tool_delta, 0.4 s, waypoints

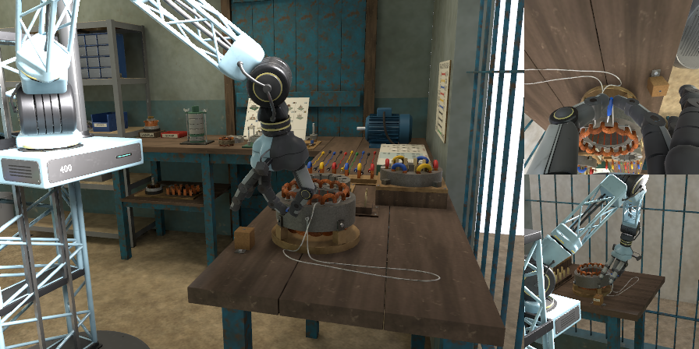R 48 277 899, 12 97 23, -89 0 46, 4, tips 0 -16 175, 30 115 165, 0 11 177, -30 115 165. Base. Camera 406, -1 22 98, 100 3 0

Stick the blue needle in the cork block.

R514514487507524488496t500508497i500487508m500488495r500487508
